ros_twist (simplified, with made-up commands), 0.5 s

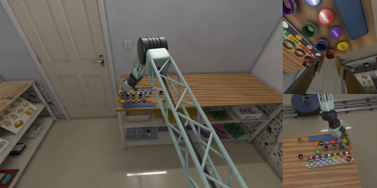R 1093 336 60, 37 44 -82, -77 64 0, 46. Camera 66 205 870, 78 -5 -62, -6 -100 0

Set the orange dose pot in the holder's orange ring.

twist: {linear: {x: 0.001, y: -0.001, z: -0.017}, angular: {x: 0.00, y: 0.00, z: 0.00}}
gripper: {position: 0.046}
